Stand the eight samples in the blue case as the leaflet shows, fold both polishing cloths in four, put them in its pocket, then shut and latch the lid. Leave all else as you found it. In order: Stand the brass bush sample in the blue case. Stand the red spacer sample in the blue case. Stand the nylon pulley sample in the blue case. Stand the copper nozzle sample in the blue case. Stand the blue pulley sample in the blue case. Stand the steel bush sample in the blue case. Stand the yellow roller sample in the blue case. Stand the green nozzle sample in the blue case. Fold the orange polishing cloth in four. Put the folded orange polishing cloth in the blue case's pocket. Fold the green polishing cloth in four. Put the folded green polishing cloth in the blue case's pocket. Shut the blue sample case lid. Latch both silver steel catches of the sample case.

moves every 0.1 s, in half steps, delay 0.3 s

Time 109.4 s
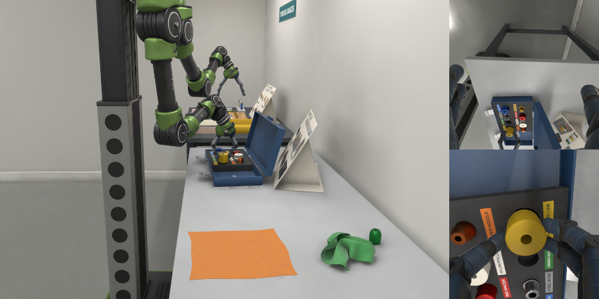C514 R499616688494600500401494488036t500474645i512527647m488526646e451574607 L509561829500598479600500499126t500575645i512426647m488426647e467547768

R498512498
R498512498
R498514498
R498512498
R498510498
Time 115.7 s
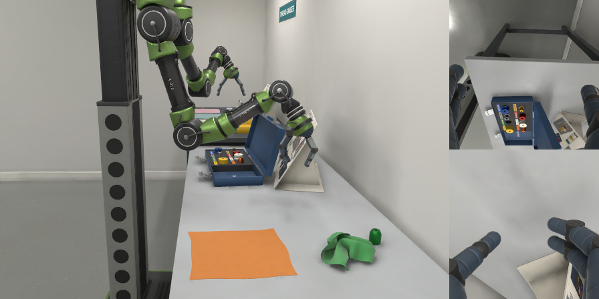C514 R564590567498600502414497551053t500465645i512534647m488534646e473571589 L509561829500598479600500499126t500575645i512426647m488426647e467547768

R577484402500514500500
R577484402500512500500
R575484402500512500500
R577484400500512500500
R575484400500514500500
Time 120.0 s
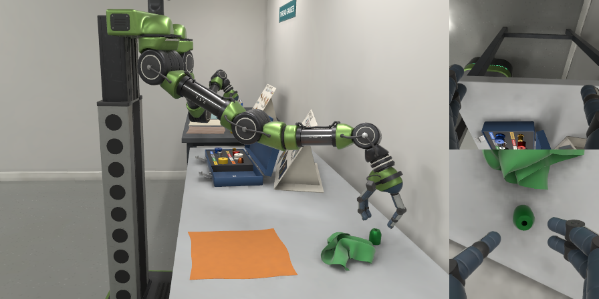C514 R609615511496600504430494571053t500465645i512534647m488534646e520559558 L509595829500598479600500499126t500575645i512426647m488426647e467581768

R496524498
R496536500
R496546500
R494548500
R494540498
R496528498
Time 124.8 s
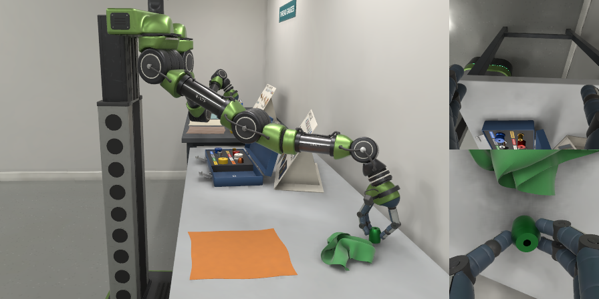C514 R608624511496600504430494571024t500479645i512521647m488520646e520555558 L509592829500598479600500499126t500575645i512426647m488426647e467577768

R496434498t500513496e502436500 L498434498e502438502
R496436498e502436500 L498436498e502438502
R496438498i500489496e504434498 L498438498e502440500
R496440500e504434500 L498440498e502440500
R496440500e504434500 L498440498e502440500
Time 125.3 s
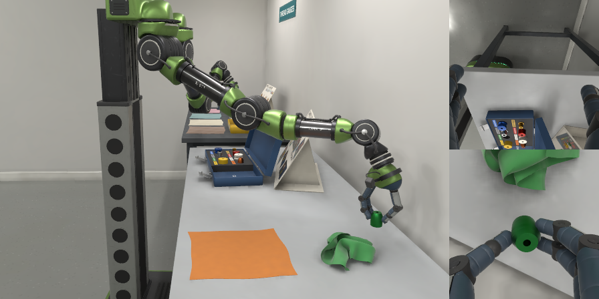C514 R608611511496600504430494571024t500480645i512521647m488520646e520544558 L509579829500598479600500499126t500575645i512426647m488426647e467565769

R496440500e504434500 L498440500e502440500
R496440500e504434500 L498440500e502440500
R496448500e504432498 L498448500e502442498
R496460500e506438498 L498460498e500452496
R498474500e506458498 L498476498
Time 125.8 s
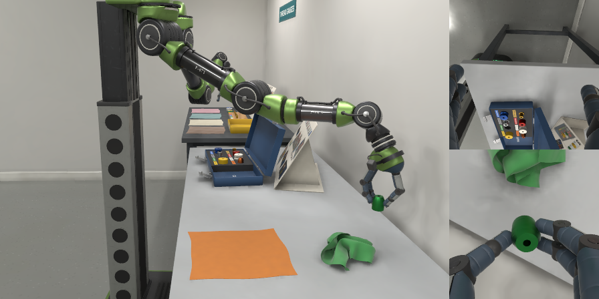C514 R608599511496600504430494571023t500480645i512521647m488520646e520532558 L509567829500598479600500499126t500575645i512426647m488426647e467553769

hold
R498494500
hold
hold
hold
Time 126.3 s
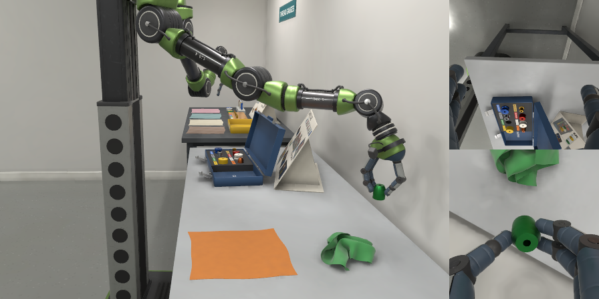C514 R608593511496600504430494571023t500480645i512521647m488520646e520525558 L509561829500598480600500499126t500575645i512426647m488426647e467547768

R490498506
R480500516500498500500
R464502534500496500500 L496498498
R448502552500492500500
R430504570500490498500
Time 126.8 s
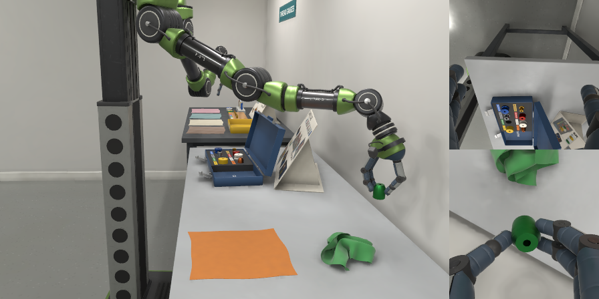C514 R608593512496600504430494571023t500480645i512521646m488520646e519528559 L509561829500598480600500499126t500575645i512426647m488426647e467547768

R420504582500486498500
R412506590500486498500
R411506593500484500500
R411508594500486500500
R413508594500486500500
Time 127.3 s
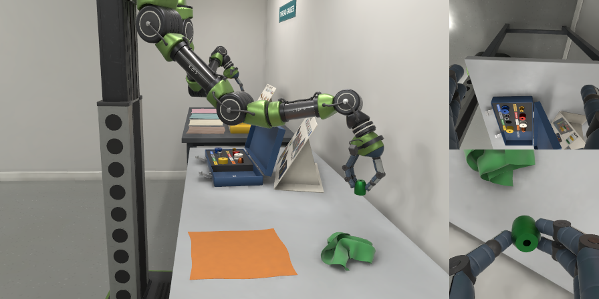C514 R595594526497600503425496566023t500480645i512521646m488520646e505550569 L509561829500598480600500499126t500575645i512426647m488426647e467547768

R413508594500486500500
R413508592500484500500
R413508592500484500500
R413508592502484500500
R413508592502486500500
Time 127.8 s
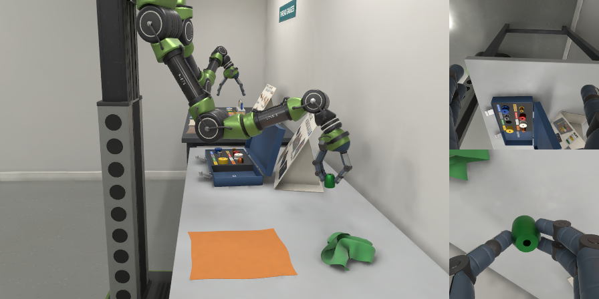C514 R578595545498600502418497558023t500480645i512521646m488520646e487565580 L509561829500598479600500499126t500575645i512426647m488426647e467547768

R411508593500486500500
R413508592500486500500
R413506592500486500500
R413506592500486500500
R413506592500486500500
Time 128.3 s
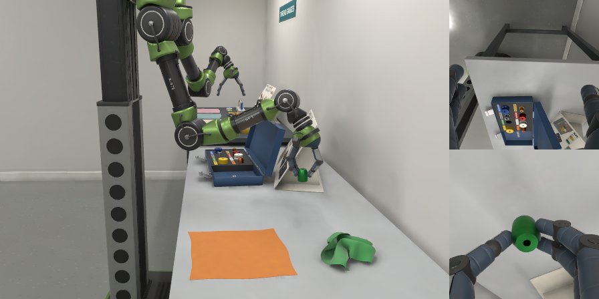C514 R561597564498600501413498549023t500480645i512521646m488520646e468573589 L509561829500598479600500499126t500575645i512426647m488426647e467547768

R413508592500484500500
R413508592502484500500
R413508592502484498500
R415506594500486498500
R419506596500484498500
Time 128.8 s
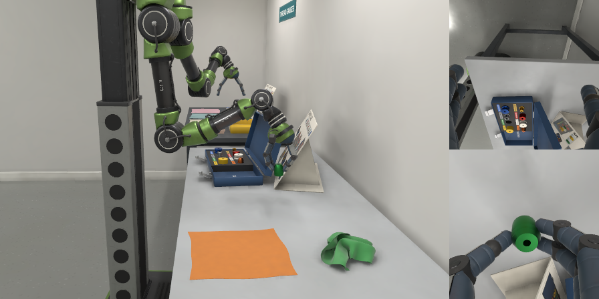C514 R542599586499600501408499539023t500480645i512521646m488520646e449576594 L509561829500598479600500499126t500575645i512426647m488426647e467547768

R425506600500484500500
R429506602502484500500
R433506606502484500500
R437506608502486502500
R441506612502486504500
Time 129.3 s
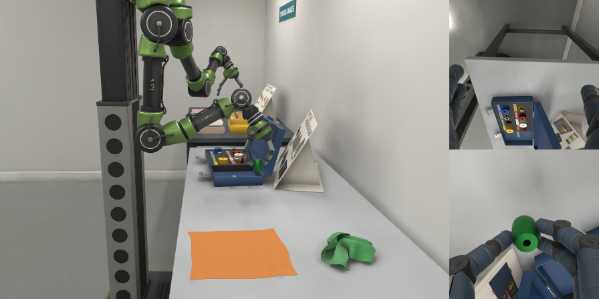C514 R529600604500600500405500530023t500480645i512521646m488520646e433575591 L509561829500598479600500499126t500575645i512426647m488426647e467547768

R447506614502486504500
R453506616502486504500
R459504618502486504500
R463504620502486504500
R465504622502484504500
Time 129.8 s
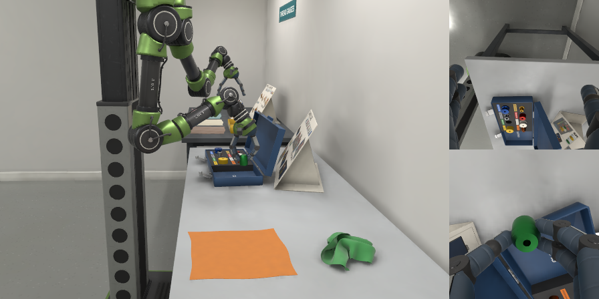C514 R517601627499600500402499520023t500480645i512521646m488520646e433574586 L509561829500598480600500499126t500575645i512426647m488426647e467547768

R465504624502484504500
R465502622502484504500
R465502622502486504500
R467502622502486504500
R467504622502486504500
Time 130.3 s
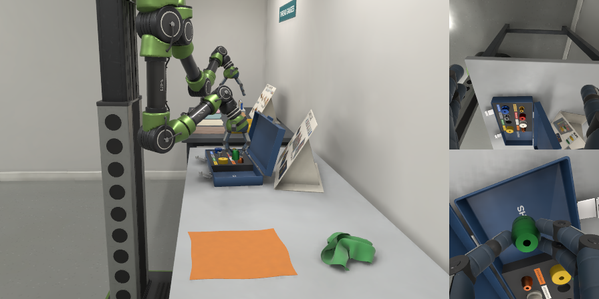C514 R511603652497600500401497509023t500480645i512521646m488520646e443576591 L509561829500598480600500499126t500575645i512426647m488426647e467547768

R467504622502484504500
R467502622502484504500
R465502622502486504500
R465502622502486504500
R467506620502484502500
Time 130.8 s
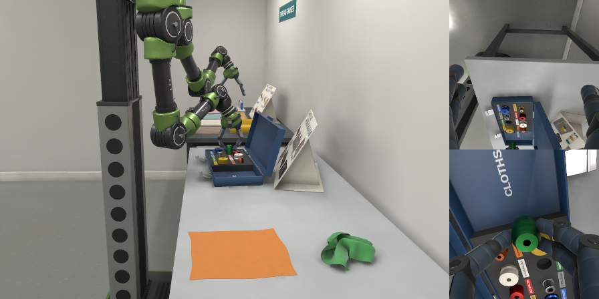C514 R505604677494600499400494499023t500480645i512521646m488520646e451575605 L509561829500598480600500499126t500575645i512426647m488426647e467547768

R469516614502484502500
R474538586502488502500
R482556556
R490558526
R494546508
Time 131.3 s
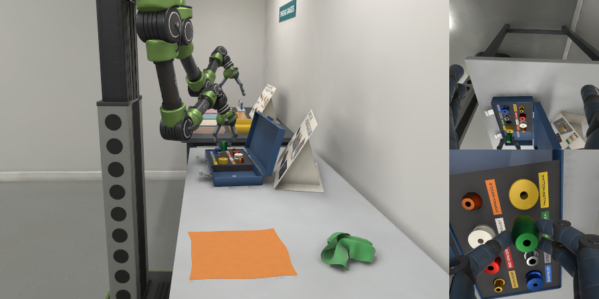C514 R499607700492600499401492489023t500480645i512521646m488520646e455571620 L509561829500598480600500499126t500575645i512426647m488426647e467547768

R496528500
hold
hold
hold
hold
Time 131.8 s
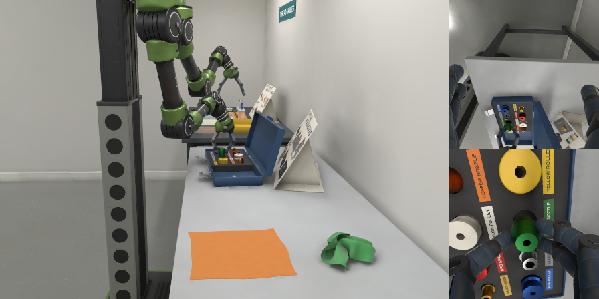C514 R498615704492600499401492488023t500480645i512521646m488520646e455571621 L509561829500598479600500499126t500575645i512426647m488426647e467547768

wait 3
R500498498
hold
R500498498
hold
Rt500512496m500490496
hold
hold
R496506496
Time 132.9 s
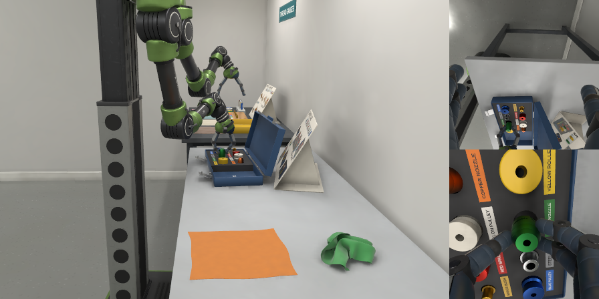C514 R498615704492600500401492488023t500480645i512521646m488520646e455571621 L509561829500598479600500499126t500575645i512426647m488426647e467547768

R494512494
R492512494
R494508496
hold
R498504498
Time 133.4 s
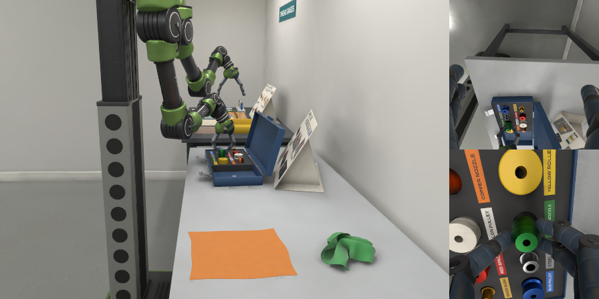C514 R498617703492600499401492488023t500480645i512521646m488519646e455571620 L509561829500598479600500499126t500575645i512426647m488426647e467547768

R498506498
R498508498
R498510498
R498510498
R498510498
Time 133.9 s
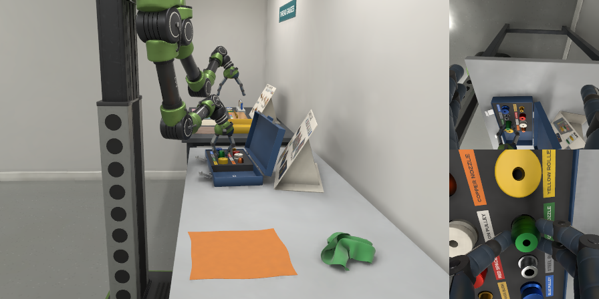C514 R497618703492600500401492488023t500480645i512521646m488519646e455571620 L509561829500598479600500499126t500575645i512426647m488426647e467547768

R500508498
R500508498
hold
R498504498
hold
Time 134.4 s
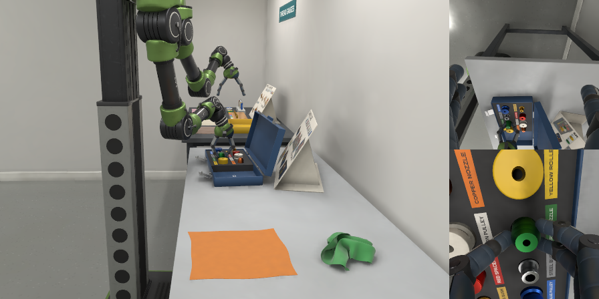C514 R497620703492600500401492488023t500480645i512521646m488519646e455571620 L509561829500598479600500499126t500575645i512426647m488426647e467547768

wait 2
R498498498t500506499i500494499m500495499
R498496498t500501500i500499500m500499500
Rt500498500i500501500m500501500
Rt500497500i500503500m500503500
Rt500497500i500504500m500504500
Rt500494500i500506500m500506500
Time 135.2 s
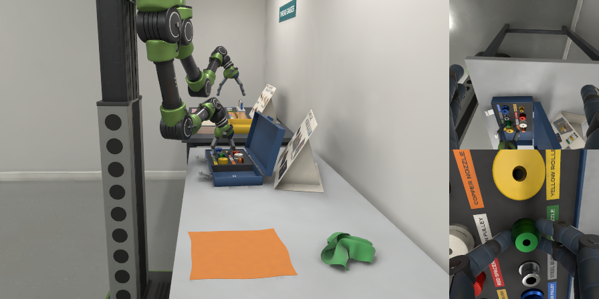C514 R497621703492600500401492488025t500479646i512521647m488520646e455571620 L509561829500598479600500499126t500575645i512426647m488426647e467547768

Ri500504500
hold
hold
hold
R498492498 L500498500504504500500t500496500i500504500m500504500
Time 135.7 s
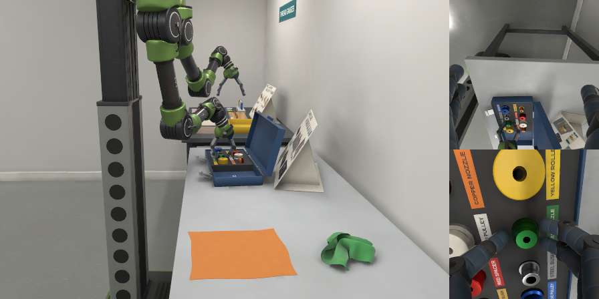C514 R497621703492600500401492488038t500472646i512527647m488526646e455571620 L509561829500598479600500499126t500575645i512426647m488426647e467547768

R498482498 L504498504508508500500t500488500i500512500m500512500
R498462498 L510496510518516498500t500488500i500512500m500512500
R498446496 L514494516526524498500t500489500i500511500m500511500
R500430490 L520494518534530496500t500489500i500511500m500511500
R504422478 L522492520536532498500t500489500i500511500m500511500
R508432456500506500500 L524490520536534498500t500489500i500511500m500511500
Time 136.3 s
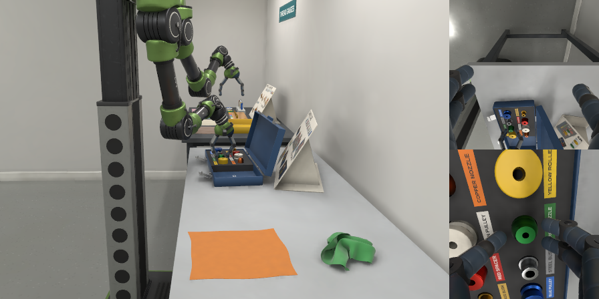C514 R497616703492600500401492488039t500471646i512527647m488527646e455571620 L511561831499599487600500492106t500563646i512439647m488439647e468547768

R512450434500512498500 L526486520536534498500t500489500i500511500m500511500
R516470418498514498500 L526486520536534498500t500489500i500511500m500511500
R517482410498516498500 L528484518538534498500t500489500i500511500m500511500
R519488406498516498500 L530482516538536498500t500489500i500512500m500512500
R519492406498516498500 L532480516536536500500t500497500i500502500m500502500
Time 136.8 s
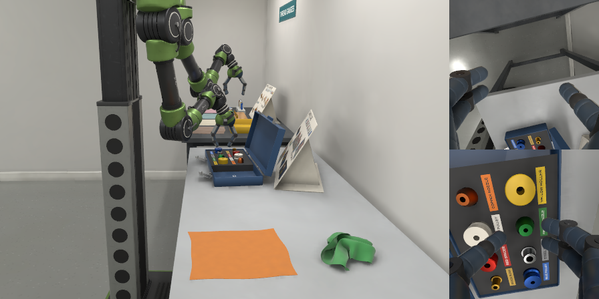C514 R499604694493600500401493492039t500471646i512528647m488527646e454573616 L516560836501599512595503469074t500546646i512455647m488455647e471548766

R519492406498514498500 L534478514536534500500t500485497i500512498m500512498
R517492406498514498500 L536476512536534500500t500497499i500501499m500501499
R517492404500514496500 L536476508536534500500t500485497i500513498m500513498
R517492404500516496500 L536474506536536500500t500502501i500500501m500500501
R519492404500516496500 L538472504536536502500
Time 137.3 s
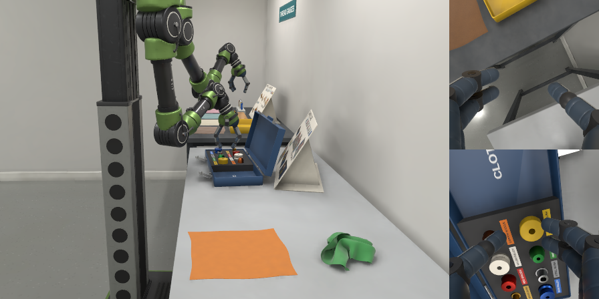C514 R503602676494600500400494503039t500471646i512528647m488527646e451575604 L523556840508593536585513449045t500531644i512468646m488468646e473549764

R519492404498516498500 L540472502536536502500
R519492406498514498500 L542470500536534502500
R519492406498514498500 L542470496536534502500
R519492406498514498500 L544468492536534502500
R517492404498516496500 L544468488536536504500
